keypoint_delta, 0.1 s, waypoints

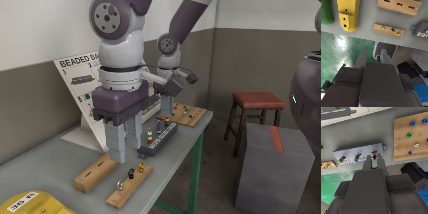R 25 308 667, 0 100 0, 46 0 89, 18. L -63 230 336, -1 100 0, 46 0 89, 40. Base. Camera 389, 0 40 92, 100 -1 0

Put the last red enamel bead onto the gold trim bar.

R509481537500501499499501500 L500500500500500501499499501 B500501500
